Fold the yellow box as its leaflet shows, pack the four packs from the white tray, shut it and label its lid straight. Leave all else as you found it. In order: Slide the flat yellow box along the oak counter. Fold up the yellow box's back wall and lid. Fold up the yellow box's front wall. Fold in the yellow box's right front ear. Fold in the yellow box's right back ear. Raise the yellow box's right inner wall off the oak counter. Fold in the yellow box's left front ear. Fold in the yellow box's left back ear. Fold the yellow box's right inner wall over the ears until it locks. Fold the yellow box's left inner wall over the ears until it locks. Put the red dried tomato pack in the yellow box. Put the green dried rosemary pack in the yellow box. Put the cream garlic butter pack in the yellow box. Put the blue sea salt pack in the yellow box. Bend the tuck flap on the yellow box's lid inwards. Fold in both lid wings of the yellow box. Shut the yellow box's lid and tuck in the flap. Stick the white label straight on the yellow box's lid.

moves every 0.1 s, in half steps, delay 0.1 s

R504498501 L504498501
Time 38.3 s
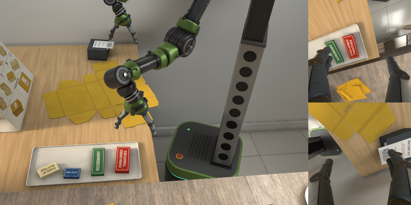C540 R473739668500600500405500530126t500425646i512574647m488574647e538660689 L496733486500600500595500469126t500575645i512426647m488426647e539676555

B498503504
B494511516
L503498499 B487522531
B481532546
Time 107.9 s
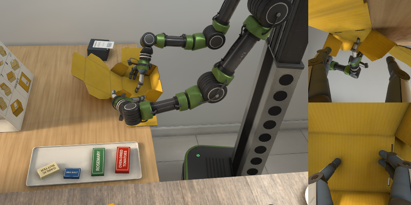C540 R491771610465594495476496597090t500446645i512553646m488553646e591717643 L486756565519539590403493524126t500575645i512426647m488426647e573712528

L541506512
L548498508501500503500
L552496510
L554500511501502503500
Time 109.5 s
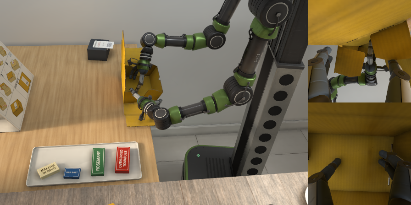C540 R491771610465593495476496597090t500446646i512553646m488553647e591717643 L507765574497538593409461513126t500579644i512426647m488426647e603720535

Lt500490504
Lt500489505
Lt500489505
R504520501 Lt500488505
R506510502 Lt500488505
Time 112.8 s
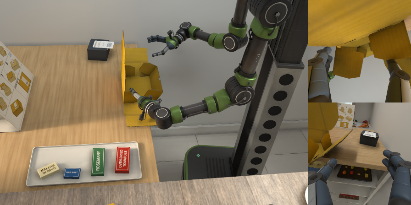C540 R514757679404522484479478595110t500436645i512563646m488563647e620720643 L506765575494538592409460511126t500575645i512426647m488426647e604720535

hold
R464500494
R428500491
R403502489
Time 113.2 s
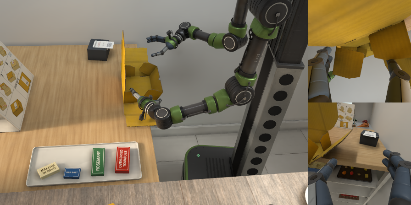C540 R511757678404522484479478595110t500436645i512563646m488563647e620720643 L506765575494538592409460511126t500575645i512426647m488426647e604720535

R398506492
R397510494
R399510494501498498500
R400502491500496496500
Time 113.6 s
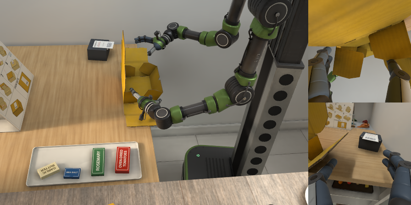C540 R493758677404522484479479595110t500436645i512563646m488563647e610720651 L506765575494538592409460511126t500575645i512426647m488426647e604720535

R407492485498494495500 Lt500485506
R427474473497494492500
R448460462496492488500
R472448450497490481500 L506520500
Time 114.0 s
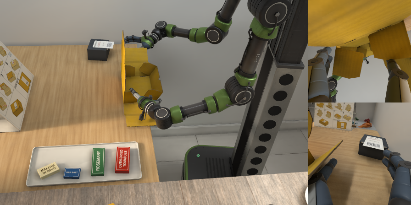C540 R477756674405525480475481595110t500436645i512563646m488563647e598718658 L506765575494538592409460511126t500575646i512426647m488426647e604720535

R486442443494490476500
R496446434493490469500 Lt500485505
R498454428491490462500t500505500i500495500m500496500
R503466422491494458500t500506500i500494500m500495500
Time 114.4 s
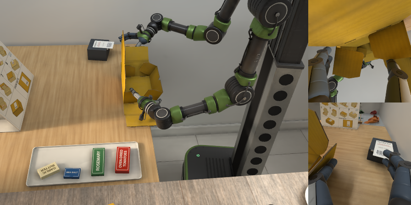C540 R475747663412539474467489594109t500436645i512563646m488563647e596717657 L506765575494538592409459511126t500575646i512426647m488426647e604720535

R506476419492498456500t500506500i500494500 Lt500486504
R512486416492504456500t500501500i500499500m500499500
R513492419491508458500t500507501i500494501m500495501 L507520505498498488500
R517502425486516464500t500518500i500486501m500486501 L507520514498488488500t500488504
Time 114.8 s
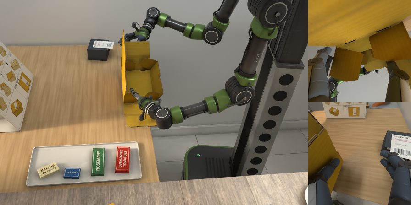C540 R476743650425559470465503594098t500443645i512557646m488559647e593717655 L506765574493538592409460510126t500574646i512426647m488426647e604720535

R519512436484522470500t500530498i500476500m500476500 L511520522499478487500t500488504
R522520444481528477500t500534493i500472497m500472497 L512520529501472486500
R520522450480528481500t500493500i500501499m500502499 L512520530501470486500
R516526455482522486500t500487502i500503500m500501500 L511518532502472484500m500502501
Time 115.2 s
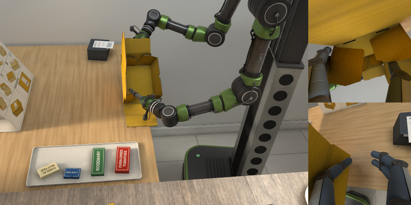C540 R480745639433569473479518596038t500478642i512531646m488533646e596718652 L506765576480537591408460496126t500577644i512426647m488424646e612720537

R512530459487516490500t500485503i500502501m500500501 L510516530503474482500t500484506m500503501
R509534461490508492500t500488500i500501500m500499500 L508516529504476480500t500483507
R507538460494504493500t500484500 L506514528504478480500t500482507m500503501
R503532467496502499500t500486500 L496500522505476483500t500494502m500503501
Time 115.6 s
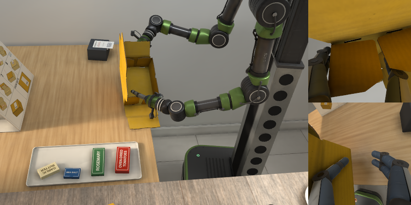C540 R482750632436571471489529595059t500461646i512537646m488537647e600719650 L507766580467537587408466479123t500566649i512426647m488426646e621720537

R506528474496500499500 L499494514503476486500t500506498
R511528477494500500500m500501500 L498492516504478491500t500510497
R513528477 L497492518501482492500t500510496m500502501
R511522483497498501500 Lt500507497m500501501
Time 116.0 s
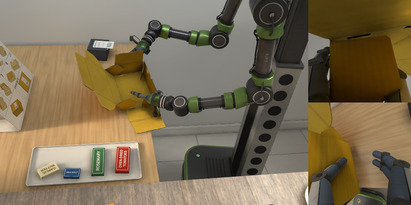C540 R481754629436571470491532594060t500461646i512539646m488539647e600719649 L507766582458537583410473466126t500570648i512426647m488427647e626719535

Rt500490499 Lt500505498
L499504504499498497500m500499500
Rt500494499 Lm500499499
R505502498t500495500
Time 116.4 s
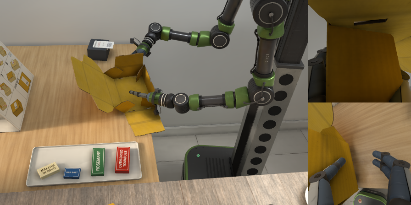C540 R482756627436570468490533594065t500457645i512539646m488539647e601719649 L506765583456538581410475463126t500577645i512426647m488427647e627719535

Lm500499500
Rt500496500 Lt500499500m500499500
hold
Rt500497500 Lt500498500i500499500
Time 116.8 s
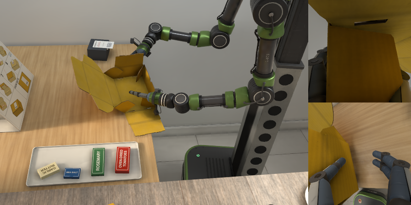C540 R482756627436570468490533594064t500457645i512539646m488539647e601719649 L506765583456539581410475463126t500577645i512426647m488426647e627719534

hold
Rt500497500 Lt500499501
Rt500497500 L499500502
Rt500498500
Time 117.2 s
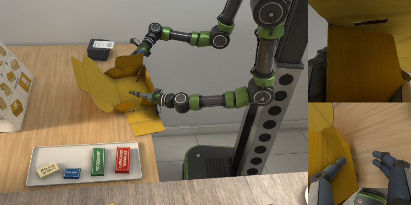C540 R482756627436570468490533594063t500458646i512539646m488539647e601719649 L506765583456539581410475463126t500575645i512425647m488426647e627719534

Li500501500
hold
Lt500499500
Rt500498500
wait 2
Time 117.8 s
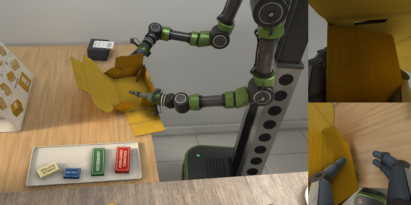C540 R482756627436570468490533594063t500459646i512539646m488539647e601719649 L506765583456539581410475463126t500575646i512426647m488426647e627719534

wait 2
Rt500498499
Li500499499
Lt500501500
Rt500498500
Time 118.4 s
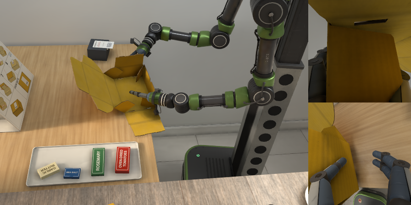C540 R482756627436570468489533594062t500460645i512539646m488539647e601719649 L506765583456539581410475463126t500575646i512426647m488426647e627719534

Li500499500
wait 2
Lt500499500
hold
Li500501500
hold
Rt500499500
hold
Lt500500501
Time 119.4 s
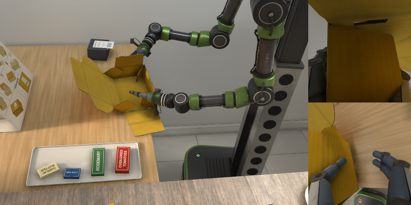C540 R482756627436570468489533594062t500460645i512539646m488539647e601719649 L506765583456539581410475463126t500575645i512426646m488426647e627719534

Rt500498500
Li500499501
Lt500499500
hold
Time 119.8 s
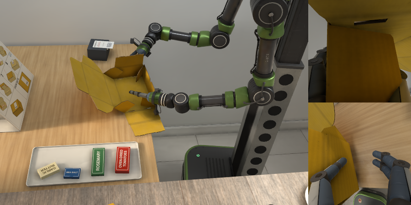C540 R482756627436570468489533594061t500460645i512539646m488539647e601719649 L506765583456539581410475463126t500576646i512425647m488426647e627719534

Lt500499500i500501500
hold
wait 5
Rt500497500
Li500500499
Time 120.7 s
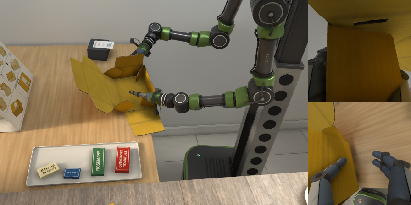C540 R482756627436570468489533594062t500460645i512539646m488539647e601719649 L506765583456539581410475463126t500575646i512426647m488426647e627719534

Lt500500499
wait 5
Lt500500501
hold
Lt500500501i500499501
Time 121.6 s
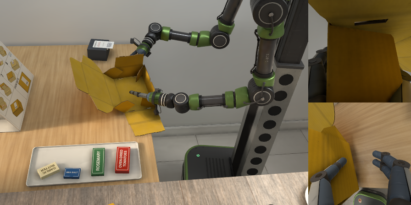C540 R482756627436570468489533594062t500460646i512539646m488539647e601719649 L506765583456539581410475463126t500575645i512426646m488426647e627719534

Rt500498500
hold
Li500501500
hold
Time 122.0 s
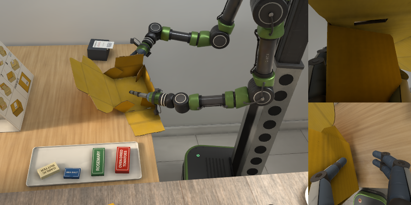C540 R482756627437570468489533594062t500460646i512539646m488539647e601719649 L506765583456539581410475463126t500576646i512425647m488426647e627719534

Li500501500
hold
hold
Lt500499500
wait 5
Li500500499
hold
Li500499499
hold
hold
Lt500501500i500499500
hold
hold
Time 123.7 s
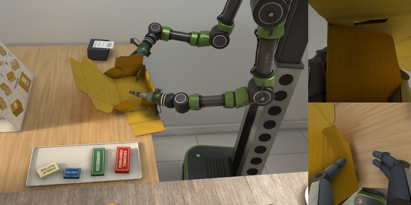C540 R482756627436570468489533594062t500460646i512539646m488539647e601719649 L506765583456539581410475463126t500576645i512425646m488426647e627719534

hold
Rt500498499 Lt500499500i500500501
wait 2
Li500501500
Li500501500
Rt500497500 Li500501500
hold
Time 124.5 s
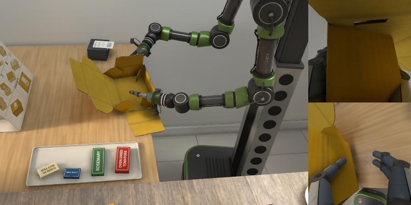C540 R482756627436570468489533594062t500460645i512539646m488539647e601719649 L506765583456539581410475463126t500575645i512426647m488426647e627719534

Rt500497501
Lt500499500
hold
Li500499499
hold
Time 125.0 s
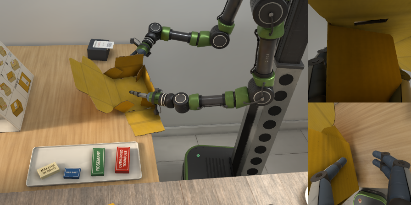C540 R482756627436570468490533594062t500460646i512539646m488539647e601719649 L506765583456539581410475463126t500574645i512427647m488426647e627719534

hold
Lt500501500
hold
Rt500498499
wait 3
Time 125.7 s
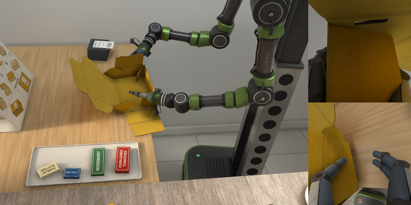C540 R482756627436570468490533594062t500460645i512539646m488539647e601719649 L506765583456539581410475463126t500576645i512426646m488426647e627719534

Rt500498500
Li500500501
hold
Lt500499501
hold
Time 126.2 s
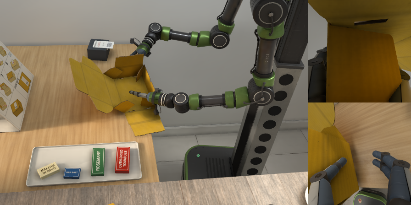C540 R482756627436570468489533594062t500460645i512539646m488539647e601719649 L506765583456539581410475463126t500576645i512425647m488426647e627719534

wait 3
Li500500499
hold
Li500500499
Lt500499500
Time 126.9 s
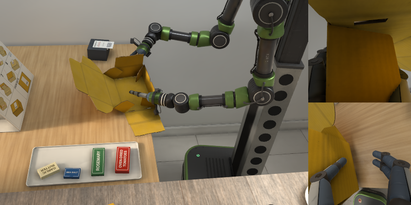C540 R482756627436570468489533594062t500460645i512539646m488539647e601719649 L506765583456539581410475463126t500575646i512426646m488426647e627719534

hold
Lt500500499
hold
Rt500498501 Li500499500
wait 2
Rt500498500
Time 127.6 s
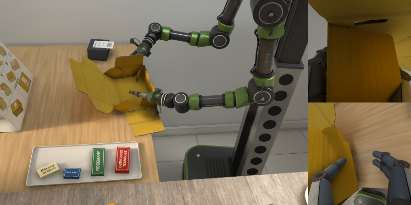C540 R482756627436570468489533594062t500460646i512539646m488539647e601719649 L506765583456539581410475463126t500575645i512426646m488426647e627719534

hold
hold
Lt500500501
Rt500497499 Li500501501
Lt500500501
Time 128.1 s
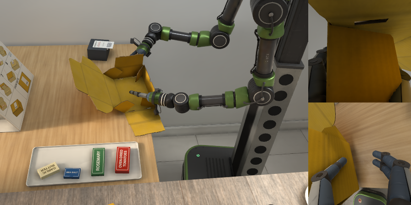C540 R482756627436570468489533594061t500460646i512539646m488539647e601719649 L506765583456539581410475463126t500575645i512425646m488426647e627719534

hold
hold
hold
hold
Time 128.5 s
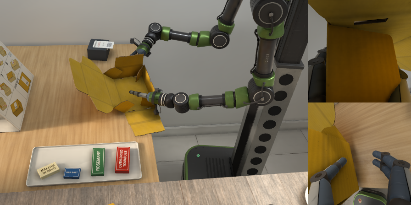C540 R482756627436570468489533594062t500460645i512539646m488539647e601719649 L506765583456539581410475463126t500576646i512426647m488426647e627719534

Lt500499500
hold
Li500500499
hold
Rt500498500 Li500499499
hold
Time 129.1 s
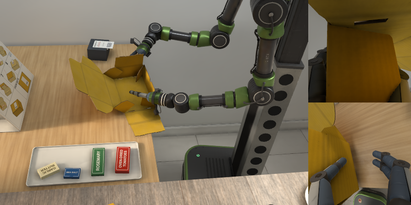C540 R482756627436570468489533594062t500460645i512539646m488539647e601719649 L506765583456539581410475463126t500575646i512427646m488426647e627719534

hold
Lt500500499i500499500
hold
hold
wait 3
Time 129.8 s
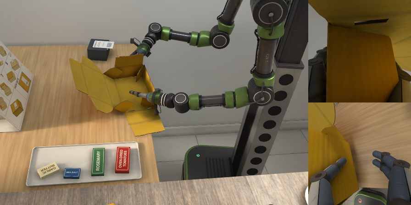C540 R482756627436570468489533594062t500460645i512539646m488539647e601719649 L506765583456539581410475463126t500575645i512425646m488426647e627719534

R512506509502504501500 L501500509502502501500t500500501
R518512520502506501500 L504500517502506501500
R523516529502508501500t500499500 L506500524502508501500t500500501
R524516531502508501500 L507500524500510500500
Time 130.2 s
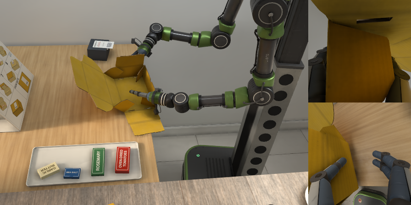C540 R484757629436570469492533594062t500459646i512539646m488539647e602719649 L506765585457539582410475465126t500575645i512425646m488426647e627719534

R524516531502510501500 L507500526500510500500i500501500
R524516531501510503500 L507500526500510500500
R523514533501510503500 L507500526502508501500
R523514533502508501500 L507500524500508500500
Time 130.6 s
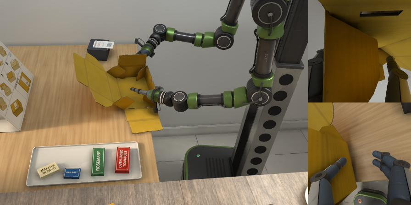C540 R487760634434570473497533594062t500460646i512539646m488539647e607720649 L508765589462539584408476470126t500575646i512427646m488426647e625719534

R524514531502508501500 L509500525500508500500
R524516531502508501500t500499499 L507500524500510500500
R524516531502510501500 L507500524500510500500
R523516533502510501500 L507498524500508500500
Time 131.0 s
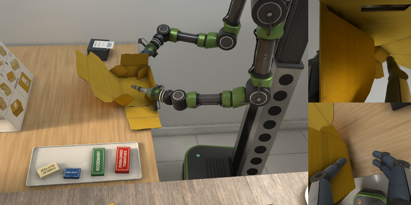C540 R491763640433570476501533594062t500460645i512539646m488539647e611720648 L509765593467539586406476475126t500575646i512427646m488426647e624719534

R523516533502510501500 L509498525500508500500
R523514533501508503500 L508498523500508500500
R518510535501508503500t500499500 L509498516500508500500
R510506540t500499501 L509496510
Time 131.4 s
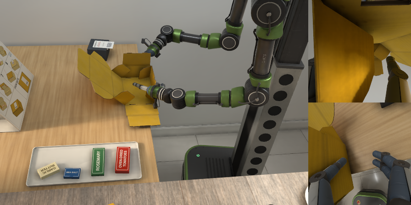C540 R494765645432570479505533594062t500460645i512539646m488539647e615720647 L510765597471539587405476479126t500575646i512427646m488426647e623719534

R503504546 L510496502
R498502549 L510494496
R498500549 L512492492
R495496550t500495500i500505500m500505500 L513492490
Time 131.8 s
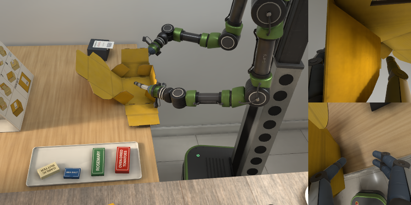C540 R495766653431570481507533594063t500459646i512539646m488539647e614720648 L512765598472539588405476481126t500575646i512427646m488426647e623719534

R498494555t500486500i500513500m500513500 L513494490
R500494560i500513500m500513500 L513494490
R501492567t500492500 L513492490
R502490570 L511492489
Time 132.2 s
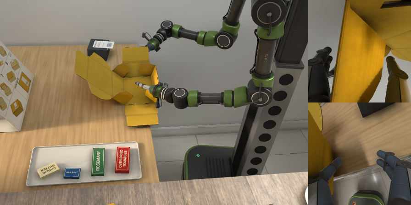C540 R494765663431570481507533594087t500447646i512550647m488550647e610720650 L514764596472539588405476481126t500575646i512427646m488426647e626719533

R501480569504498500500i500502500 L510494491
R501468563508496501500 L509496493
R498448553516490502500
R499428540523484503500
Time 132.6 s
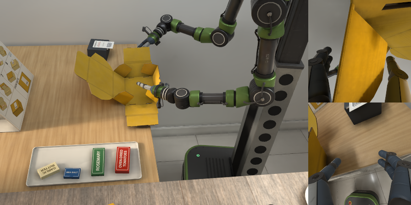C540 R494762675431570482505530595090t500446646i512553647m488552647e605719654 L515763595472539588405476481126t500575646i512427646m488426647e628719533

R497408525531480504500 L503498499
R496398509533476503500
R496402488533476498500
R497416469531478493500
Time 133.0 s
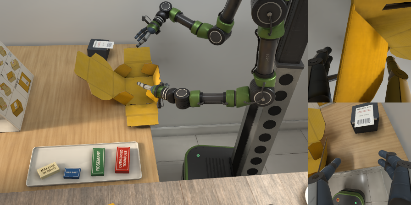C540 R493746680432572486493512599090t500446646i512553647m488552647e602719657 L515763595472539588405476481126t500575646i512427646m488426647e628719533

R499438444525482486500
R499454422518486481500
R500470401514490475500
R501480389511492472500
